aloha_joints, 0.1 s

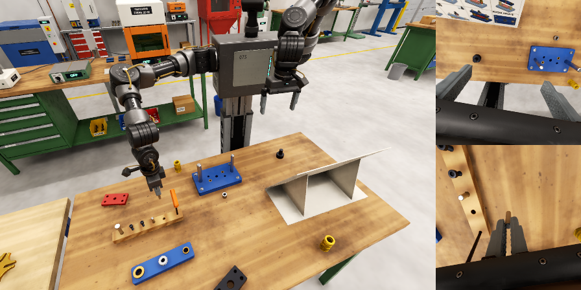R joints 99 57 -123 82 -65 8 13, 513 -524 958, 0 0 -100, -98 -22 0, 8. L joints 145 -9 -129 97 -33 48 -157, 457 -25 1241, 0 0 -100, 0 -100 0, 110. Torso joints 832. Base. Camera 1058 -383 1624, -75 16 -64, 21 98 -1
[2.531, -0.159, -2.257, 1.701, -0.568, 0.837, -2.749, 1.00, 1.728, 0.993, -2.151, 1.436, -1.135, 0.138, 0.230, 0.08, 0.832, 0.000, 0.000, 0.000]

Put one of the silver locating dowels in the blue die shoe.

[2.526, -0.158, -2.261, 1.705, -0.567, 0.829, -2.749, 1.00, 1.791, 1.104, -2.119, 1.746, -1.209, 0.041, 0.350, 0.00, 0.835, 0.000, 0.000, 0.000]
